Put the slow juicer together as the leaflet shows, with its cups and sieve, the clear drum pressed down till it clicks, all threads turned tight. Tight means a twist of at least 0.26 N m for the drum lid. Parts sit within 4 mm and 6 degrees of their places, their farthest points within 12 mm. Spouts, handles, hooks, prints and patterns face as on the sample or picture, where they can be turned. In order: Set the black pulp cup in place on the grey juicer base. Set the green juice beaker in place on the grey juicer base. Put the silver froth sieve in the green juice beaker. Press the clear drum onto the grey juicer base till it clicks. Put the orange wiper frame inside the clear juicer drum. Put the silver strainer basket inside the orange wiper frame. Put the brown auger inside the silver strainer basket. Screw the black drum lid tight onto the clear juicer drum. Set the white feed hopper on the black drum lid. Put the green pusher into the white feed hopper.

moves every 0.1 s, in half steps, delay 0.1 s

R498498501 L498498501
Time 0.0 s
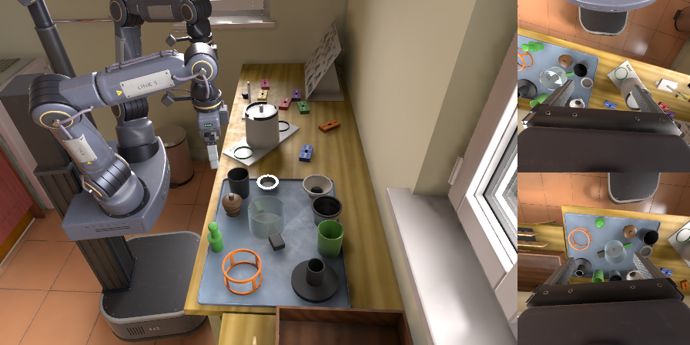C540 R465636431500600500490500600110e389588417 L452632514500600500490500600110e388584559

R498494501 L498494501
R497482503e500484500 L498482501e500484500
R496466501e498466501 L496466501e500466500
R496450501e500456500 L496452501e500456500
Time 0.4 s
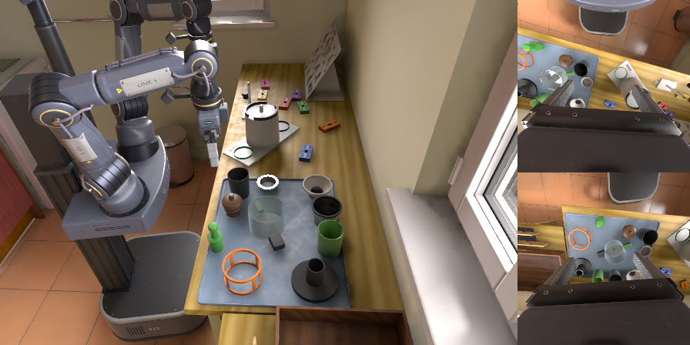C540 R465632431500600501490499600110e389585417 L452628514500600500490500600110e388580558

R497444500e503456497 L496446501e502456499
R498448501e503458497 L498450501e502456499
R498454501e502458499 L498454501e502456499
R498456501e500456500 L498456501e500456500
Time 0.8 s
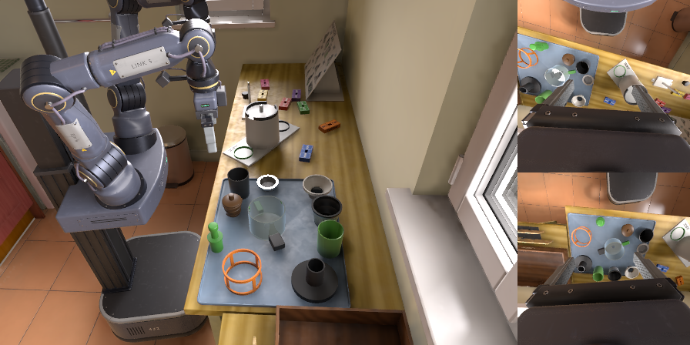C540 R465621431500600501490499600110e389576416 L452617514500600500490500600110e389571558

R498456501e500454500 L498454501e500456500
R497456503e500456500 L498456501e500456500
R496462501e500456500 L497462503e498458501
R497476500e498464501 L496478501e498464501
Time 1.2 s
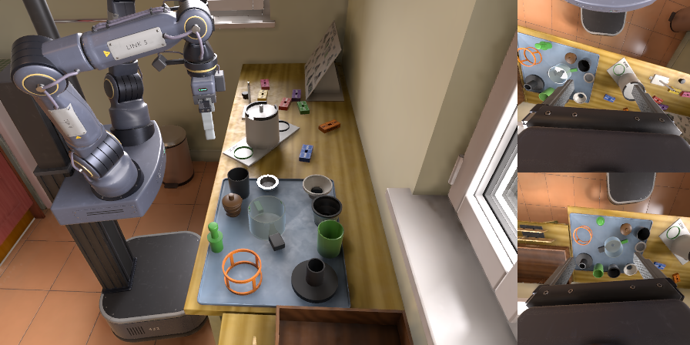C540 R465613431500600500490499600110e389567417 L452609514500600500490500600110e388562558

hold
hold
L498498501
hold
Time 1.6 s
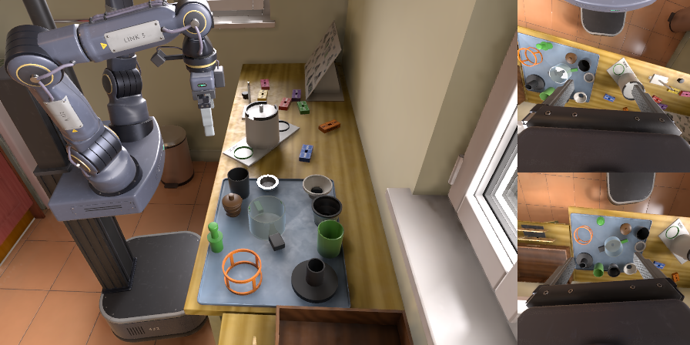C540 R465612430500600501490499600110e389564417 L452608514500600500490500600110e388560558

hold
B501498499
B503490496
B507478492
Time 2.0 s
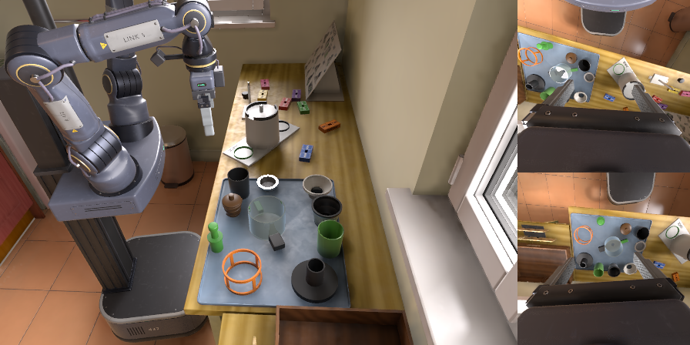C540 R465611430500600500491500600110e389564415 L453608513500600500491500600110e389560557

B511466488
B514455484
B516447481
B518440478
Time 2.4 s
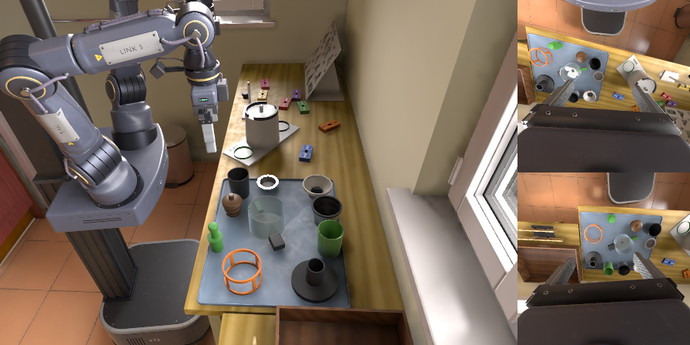C540 R469611408500600500495500600110e393564397 L460608492500600500495500600110e399560539

B518437477
B518436477
B518438477
B518442478
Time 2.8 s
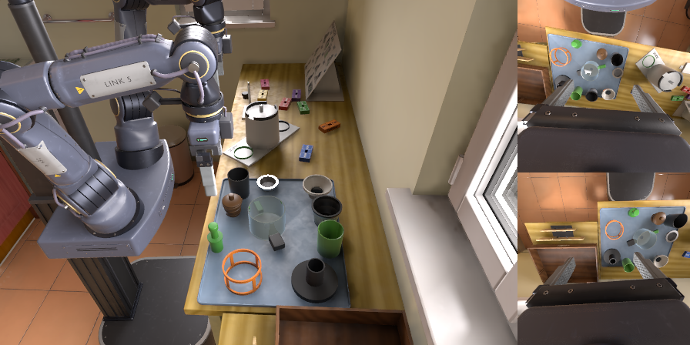C540 R473612374500600501502499600110e395564370 L469608459500600500502500600110e411560510

B516449481
B513459485
B509469489
B505481493
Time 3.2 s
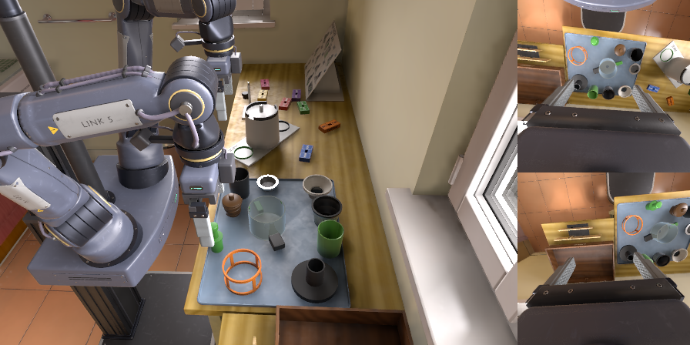C540 R474612351500600501506499600110e396564350 L475608436500600500506500600110e419560490

hold
hold
hold
hold
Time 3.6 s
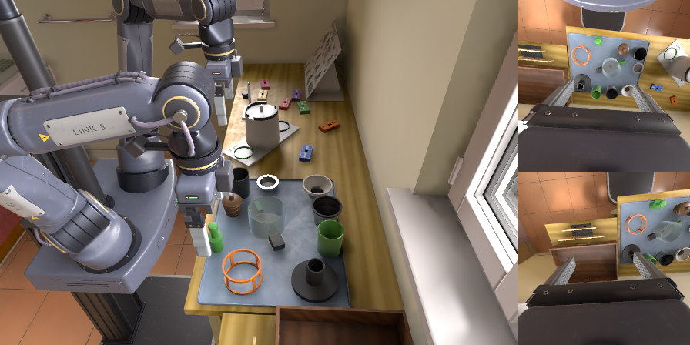C540 R474611350500600500507500600110e396564349 L475607435500600500507500600110e419560488

hold
hold
hold
hold
R496498480 L500524513500496500482
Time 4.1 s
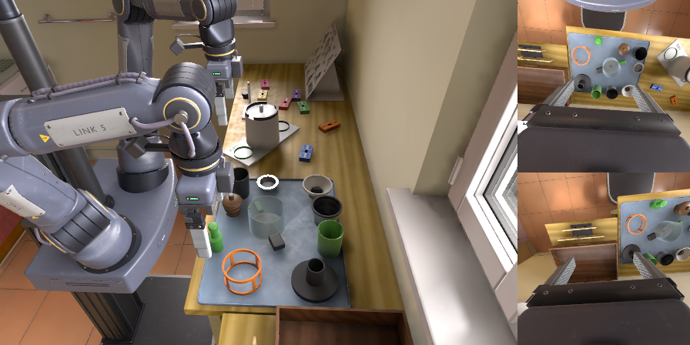C540 R474612349500600501507499600110e397564348 L475608434500600500507500600110e420560488

R492498454 L504554526502492499500
R489498430 L506580537500488497500
R488498415 L508594543500484497500
R486500414 L510602545500482497500
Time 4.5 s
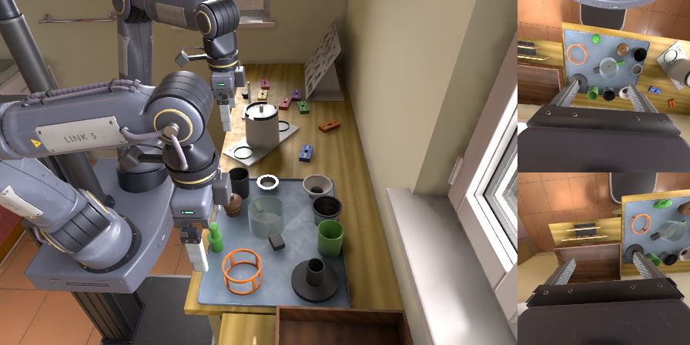C540 R473611338500600501507499600110e396564348 L476620439501600501501499600092e418560492

R489500423 L512604545500482497500
R491498441 L509602547502482496500
R494498463 L506598553502482496500
R496498483 L500598558500480497500
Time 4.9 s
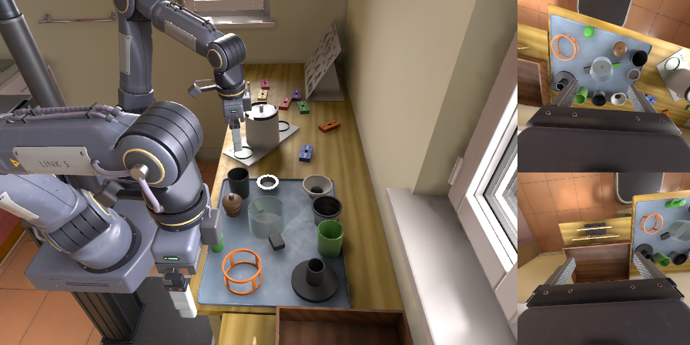C540 R471612323500600501507499600110e397565346 L479642449503600502487498599092e419560494

L493592562500480497500
L488590566500482497500
L484590570500482494500
L482586571500482494500
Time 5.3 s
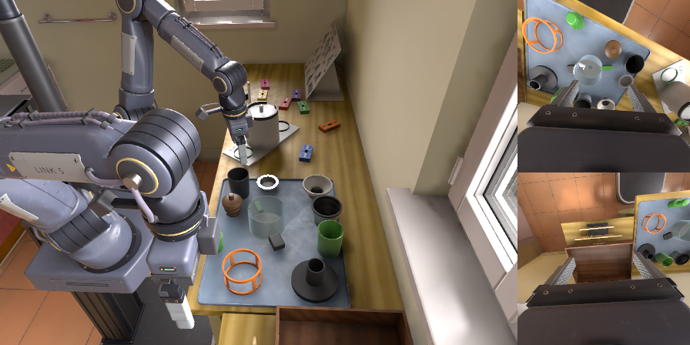C540 R471612322500600501507499600110e397565346 L478662462504600503474499596092e420561496

L479584571500480497500
L481586572500480497500
L479588571500482497500
L480584568500486497500
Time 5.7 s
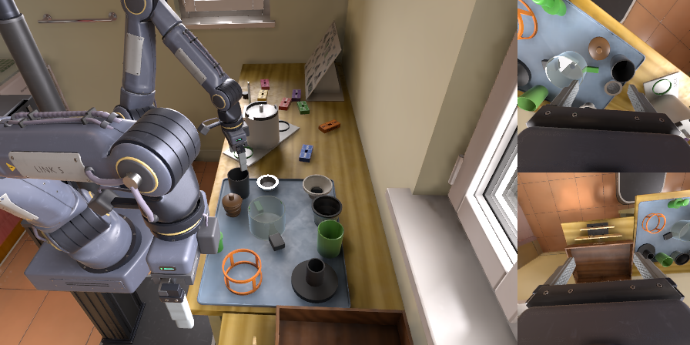C540 R471612322500600501507499600110e397565346 L474680476506600503460499592092e426562496

L480574560500488497500
L485558544
L490540528
L493520514
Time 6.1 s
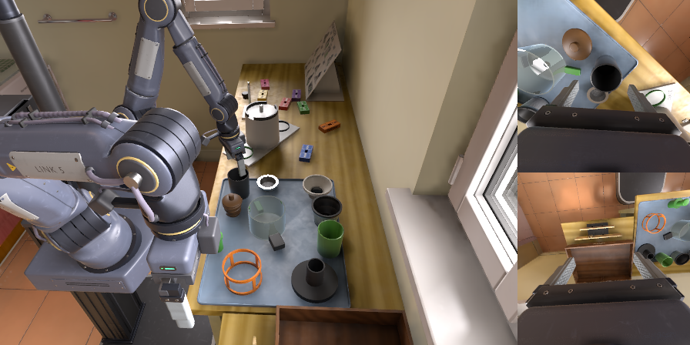C540 R471612322500600501507499600110e397565346 L471695487507600504454500589092e435566494

hold
L498498501
hold
hold
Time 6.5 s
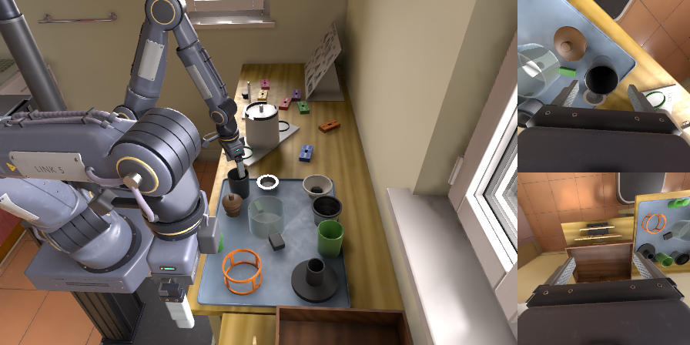C540 R471612322500600500507500600110e397565346 L471697488507600504454500589092e436566494

hold
R496498501
hold
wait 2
L502520499
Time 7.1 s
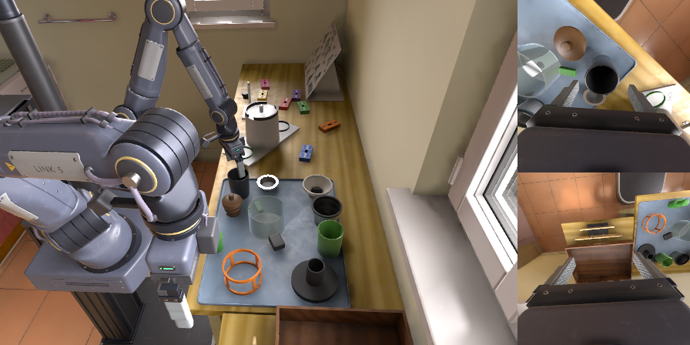C540 R471612322500600501507499600110e397565346 L471697488507600504454500589092e436566494

L506540498
R498498501 L507554499
L506556500
L503548503
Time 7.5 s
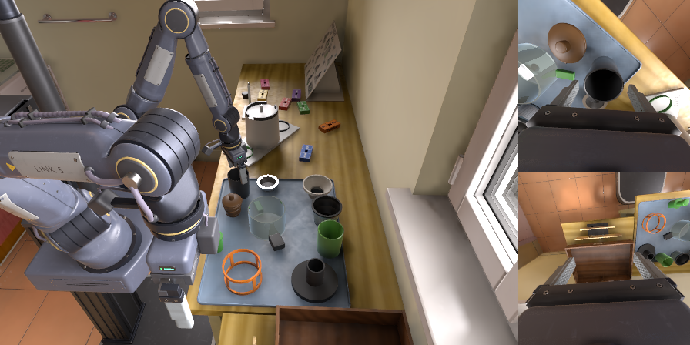C540 R471611322500600501507499600110e397565346 L472707488507600504454500589092e448573489

L500534503
L500518503
L498506501
hold
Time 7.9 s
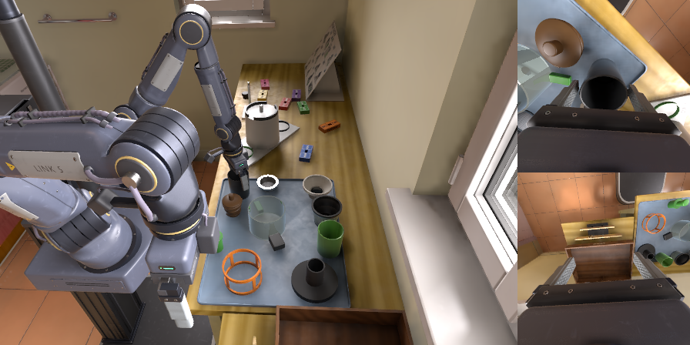C540 R471611322500600501507500600110e397565346 L472712488507600504454500589092e453576487

hold
L498498501500500500460
L498498501500500500460
L500500500499500498460
L498500501499500498460
L498500501500500500460
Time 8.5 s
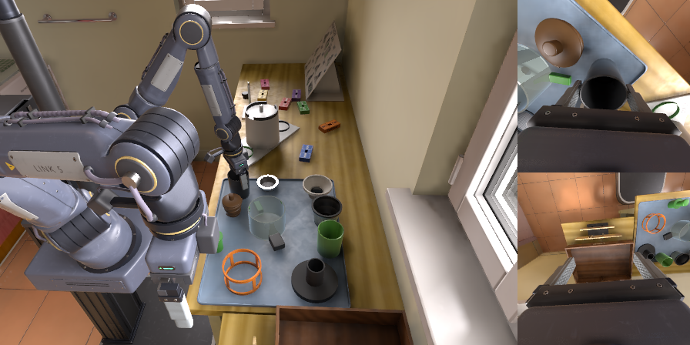C540 R471611322500600501507499600110e397565346 L472712488508600504454500589075e453576487

L498500501500500500490
L498496501500500500490
L502474506500500500490
L510450515
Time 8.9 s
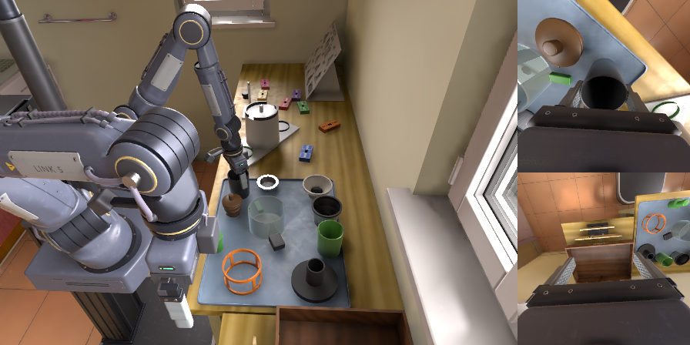C540 R471612322500600501507499600110e397565346 L473710488507600504454500589074e451575489

L527436535
L546436556
L560448572
L567460580
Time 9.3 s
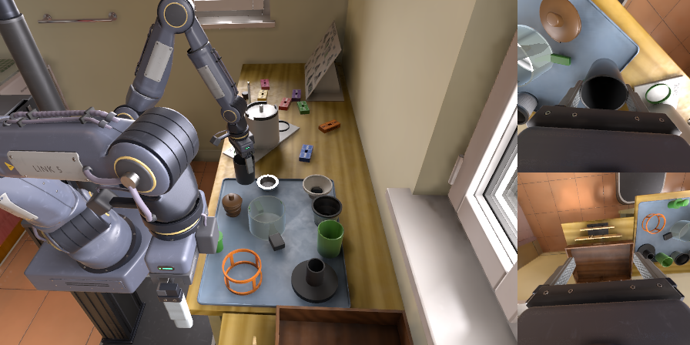C540 R471611322500600501507499600110e397565346 L482697498507600504454500589074e440570502

L570470584
L569476586
L572482589
L572486589
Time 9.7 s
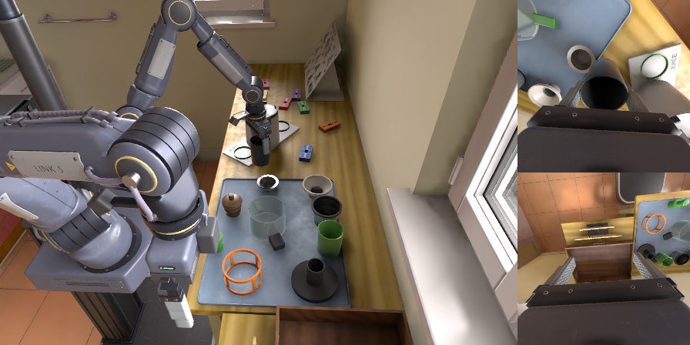C540 R471611322500600501507499600110e397565346 L496692516507600503454500589074e442574510

L570490590
L569492591
L566494591
L563496591
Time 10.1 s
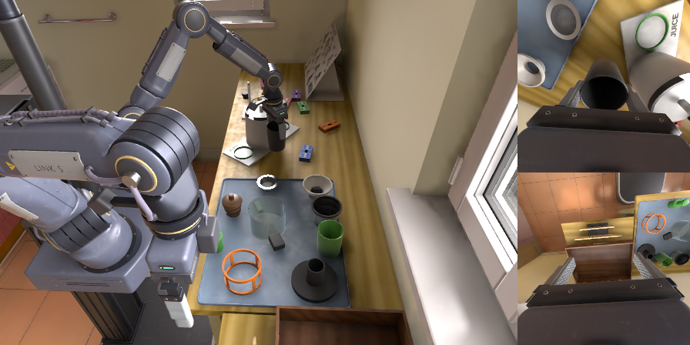C540 R471611322500600501507500600110e397565346 L511691535507600503454500589074e449582517

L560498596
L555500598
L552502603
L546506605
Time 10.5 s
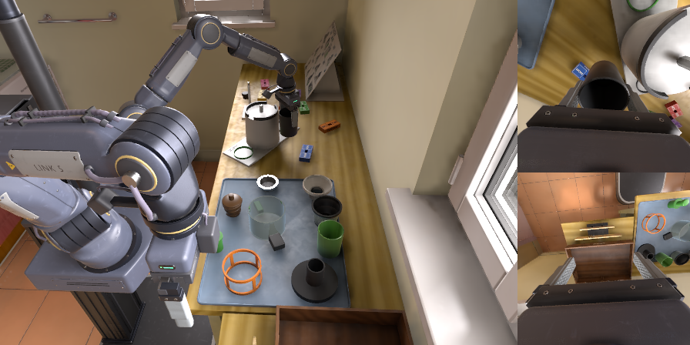C540 R471611322500600500507500600110e397565346 L523691555507600503454500589073e456595525

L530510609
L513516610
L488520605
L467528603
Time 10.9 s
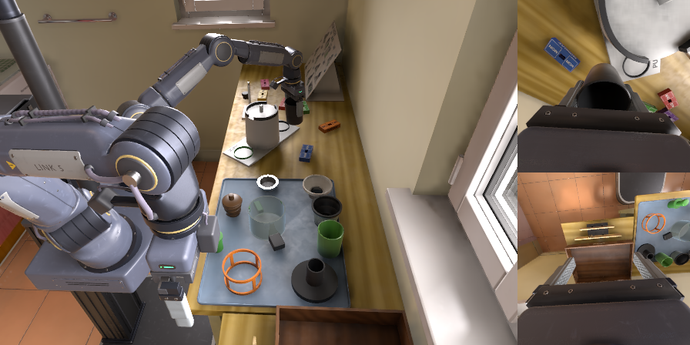C540 R471611322500600500507500600110e397565346 L527695578507600503454500589074e460613534

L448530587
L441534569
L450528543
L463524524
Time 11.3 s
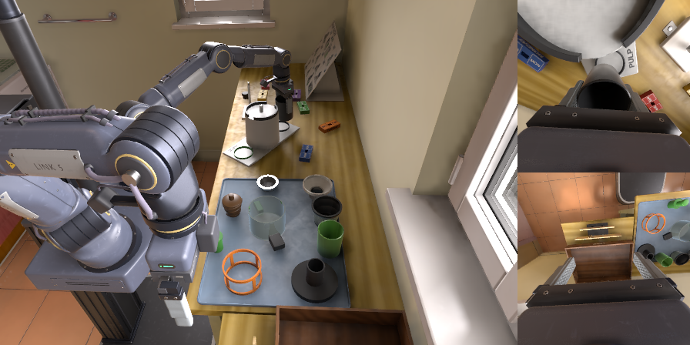C540 R471611323500600500507500600110e397565346 L516702593508600503454500589074e455619542

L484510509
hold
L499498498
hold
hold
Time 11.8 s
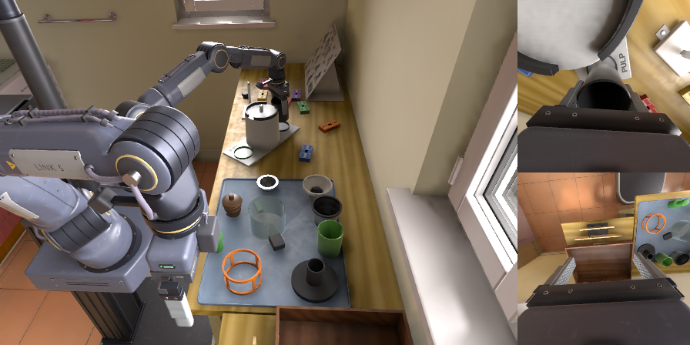C540 R471611323500600500507500600110e397565346 L514704595508600504454500589074e455619543

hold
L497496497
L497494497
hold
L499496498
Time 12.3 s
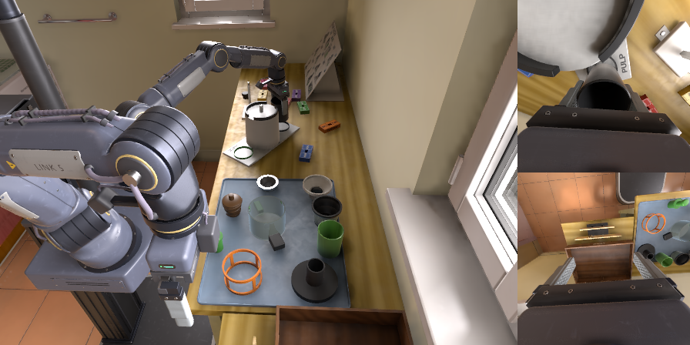C540 R471611323500600500507500600110e397565346 L514704594508600504454500589074e455619543

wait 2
L498510494499500498500
L496522493496500498500
L498526494
L499520498
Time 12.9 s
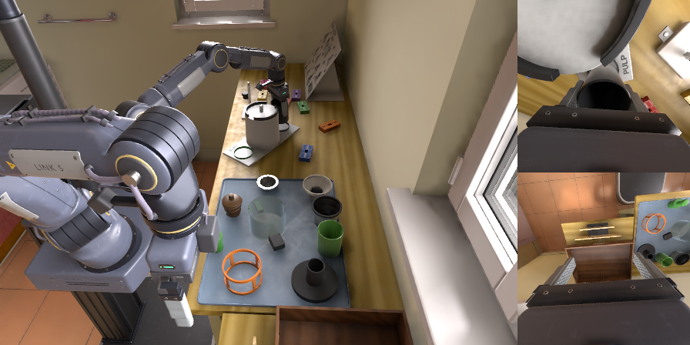C540 R471611323500600500507500600110e397565346 L514707593508600502454502589074e455621543

L499516498
L496512498
hold
L497500500
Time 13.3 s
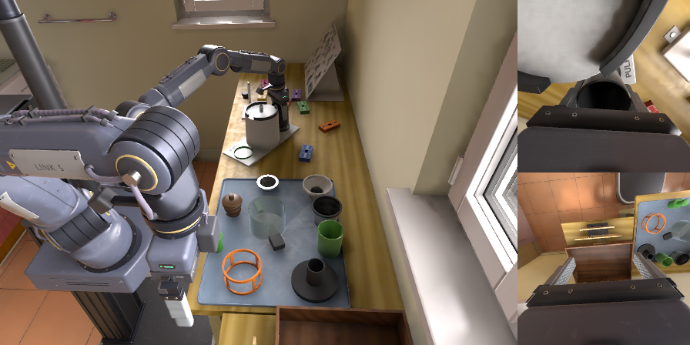C540 R471611323500600500507500600110e397565346 L514711593508600502454502589074e455622543

hold
hold
L499498498499500498519
hold
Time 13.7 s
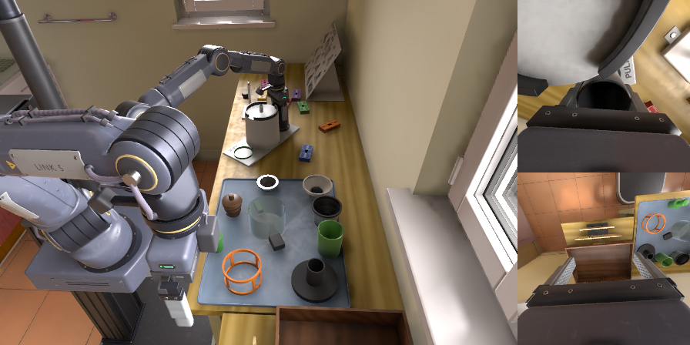C540 R471611323500600500507500600110e397565346 L514711593508600501454503589074e455623544

hold
hold
hold
hold
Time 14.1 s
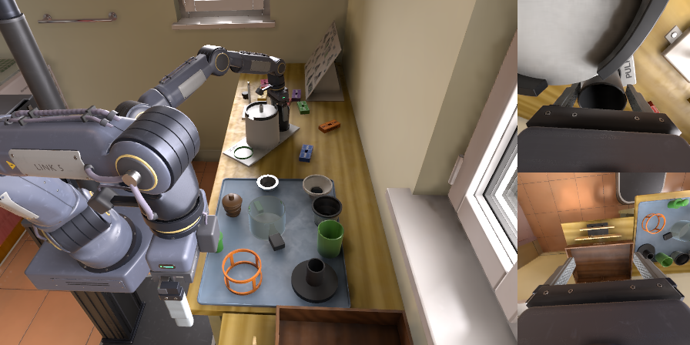C540 R471611323500600500507500600110e397565346 L514711593509600501454503589093e455623544

L497492500
L497470500
L499446496
L505438485
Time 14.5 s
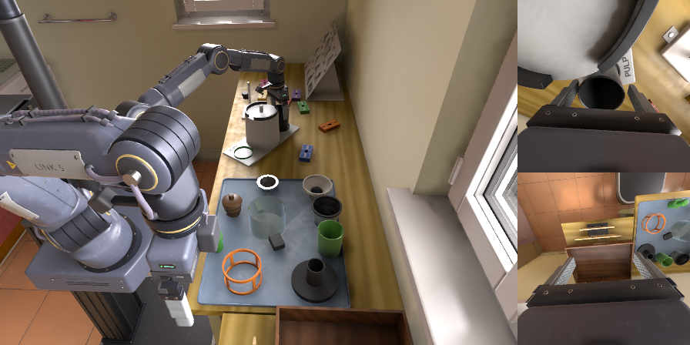C540 R471611323500600500507500600110e397565346 L514705593509600501454503589093e454619543

L514442467
L527450442502500499500
L535456422503500497500
L541462407503500497500
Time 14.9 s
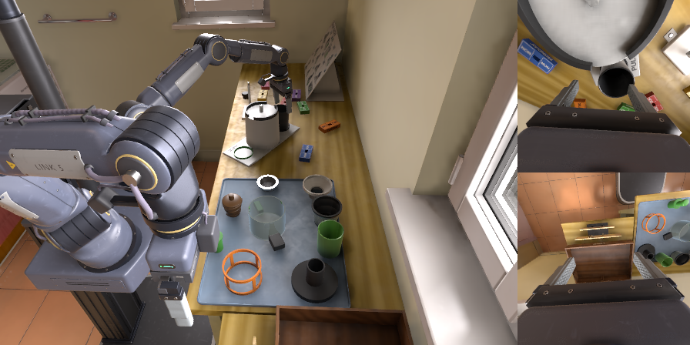C540 R471611323500600500507500600110e397565346 L519695583510599502454502589093e455608537

L540464399503500495500
L537468396503498495500
L533470397503498495500
L530476394503498495500
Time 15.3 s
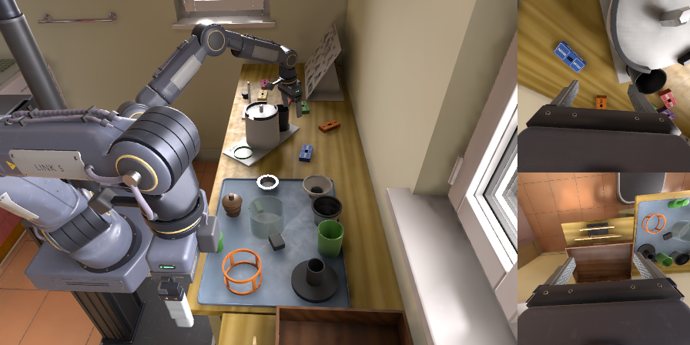C540 R471611322500600500507500600110e397565346 L527689562513599505453502588093e456597527

L526478393503498495500
L521480392503500495500
L518482389503500495500
L514486388503498495500
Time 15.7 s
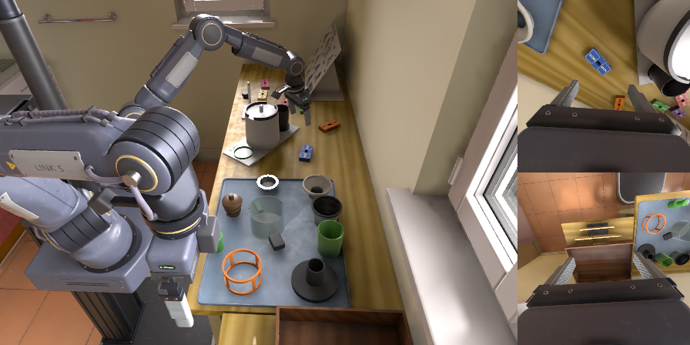C540 R471611322500600500507500600110e397565346 L532685539517598508453501588093e456589515

L509490389503498495500
L506492391503498495500
L507494388505500493500
L504496388505500493500
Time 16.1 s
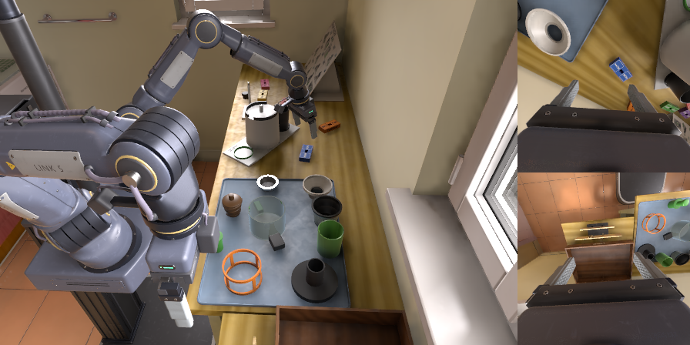C540 R471611322500600500507500600110e397565346 L535683516521597511452501588093e457583503

L502498387505498493500
L502500387503498495500
L501504391503498495500e506496439
L499506389503500495500e506500434
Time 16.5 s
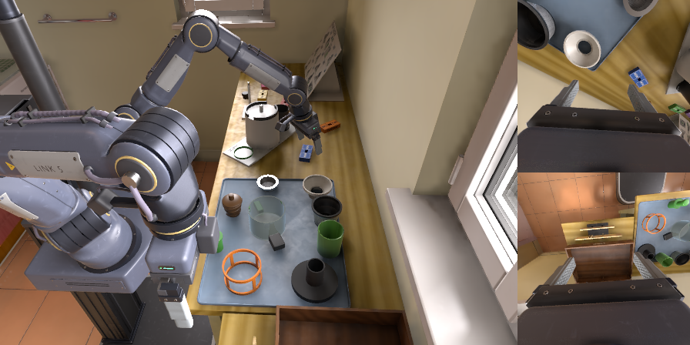C540 R471611322500600500507500600110e397565346 L535683493525596514451500587093e457581489

L500508387502500493500e507504425
L501510391503498495500e507510423
L501514388505498493500
L503516394505498493500
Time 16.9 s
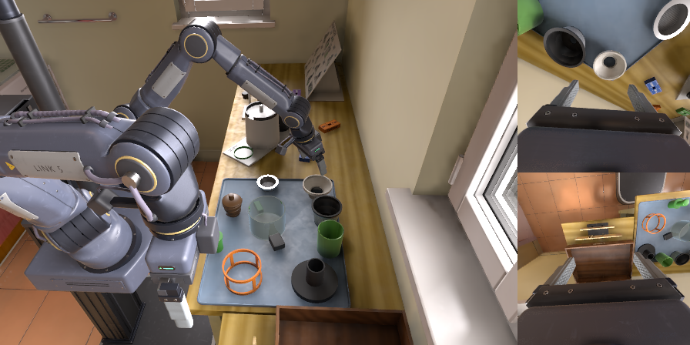C540 R471611322500600500507500600110e397565346 L536686469529594517450500586093e458582473

L504518391503500495500
L505520393502500493500
L505524393502500493500
L506526391503498495500
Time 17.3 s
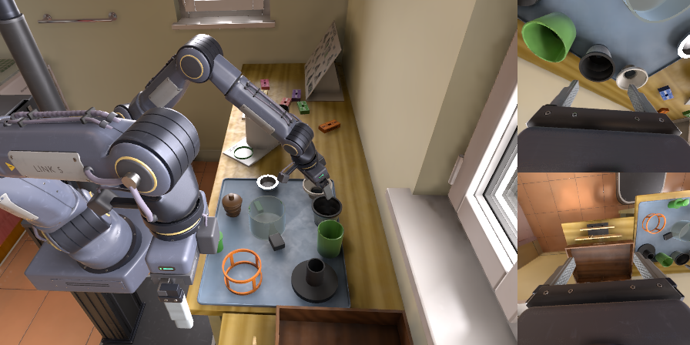C540 R471611322500600500507500600110e397565346 L537690446533592520449500586093e459588456

L508528396503498495500
L506532400
L506532413502500496500
L506528437
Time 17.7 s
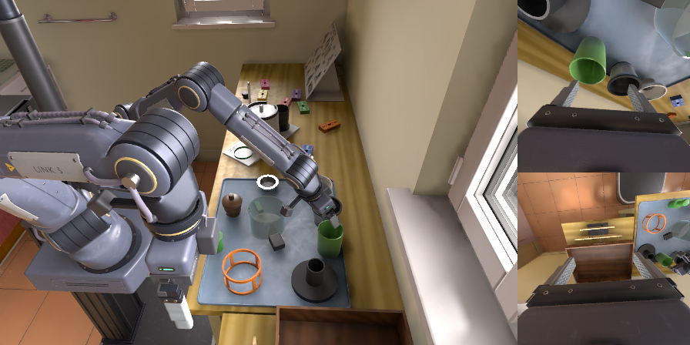C540 R471611322500600501507499600110e397565346 L539697425535591522448499586093e460600441

L503522458
L500512482499500498500
hold
hold
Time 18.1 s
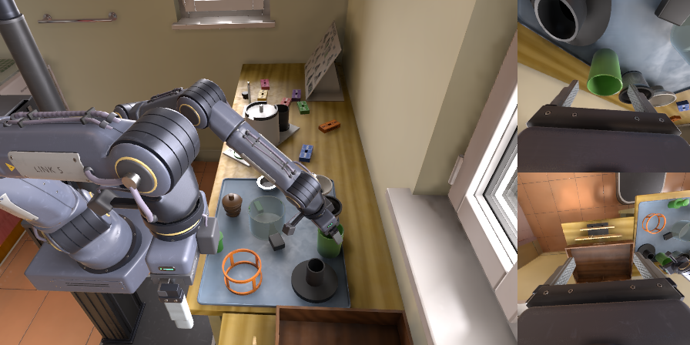C540 R471611322500600501507499600110e397565346 L539700419536590522448500586093e460604437

hold
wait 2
L498498504
L500500506
hold
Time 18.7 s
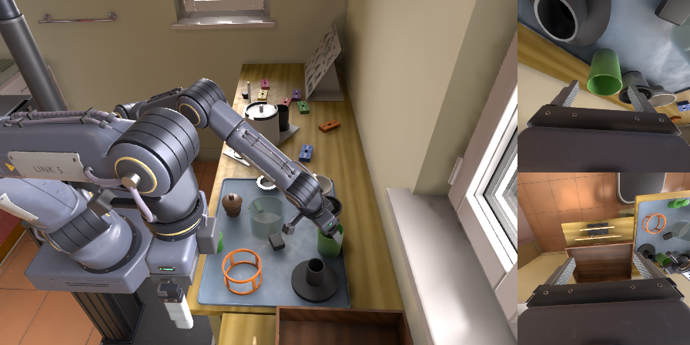C540 R471611322500600501507499600110e397565346 L539700419536590522448500586093e460604438

hold
hold
L504512510
L512526516
L516538518
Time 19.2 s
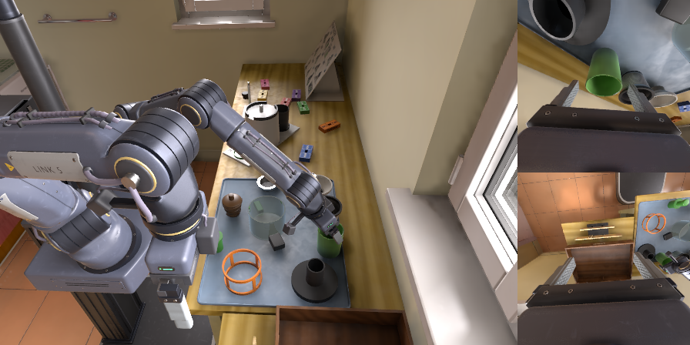C540 R471611322500600501507499600110e397565346 L541703421536590522448500586093e462606438

L516540513
L512534511
L508524509
L504508505
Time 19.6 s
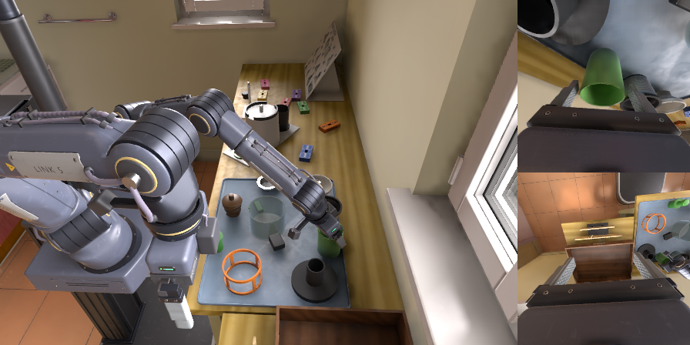C540 R471611322500600501507499600110e397565346 L544710423536590522448500586093e465612438

L500502503
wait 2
L497498503500500500460
L497498503500500500460
L498498501500500500460
hold
L498500501500500500460
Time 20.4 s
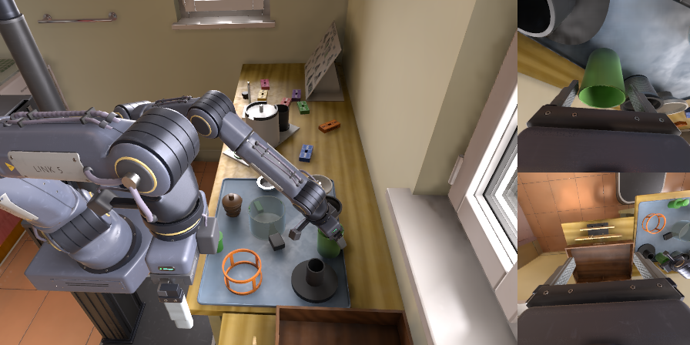C540 R471611322500600501507499600110e397565346 L544711423536590522448500586081e465612438

L497500503500500500460
L497500503500500500490
L497500503500500500490
L498484504500500500490
L498458504
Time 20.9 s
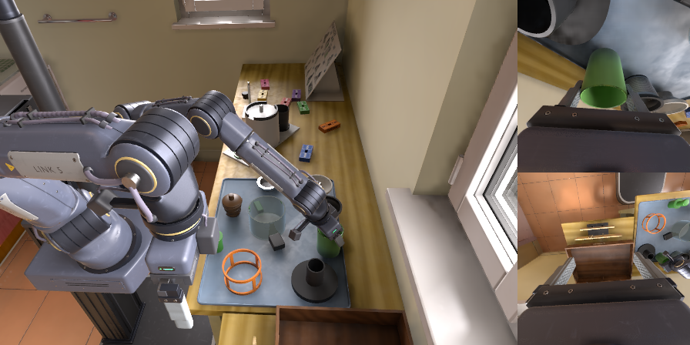C540 R471611322500600501507499600110e397565346 L544711423536590522448499586074e465612438

L497426508
L489408518
L479406534
L469418550
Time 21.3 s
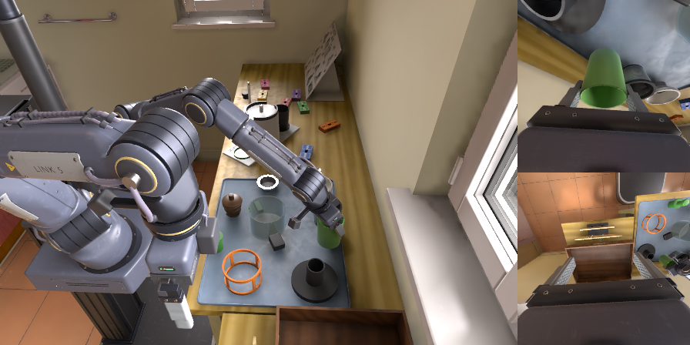C540 R471611322500600501507499600110e397565346 L543696425537590522449500586074e460599443

L460440569
L450462586
L445484598
L443498597
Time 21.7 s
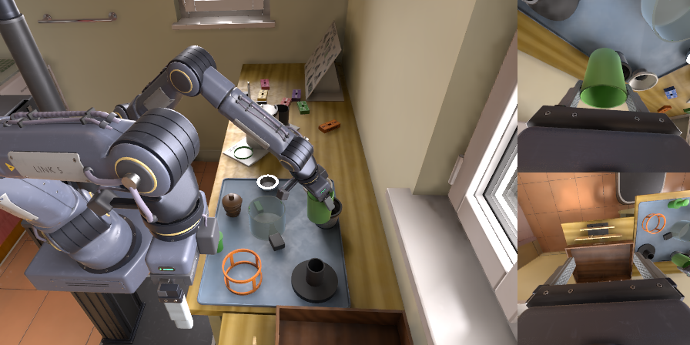C540 R471611322500600501507499600110e397565346 L534685440537590522449500586074e453584452

L443504599e477456549
L445506595
L445508598
L445512598
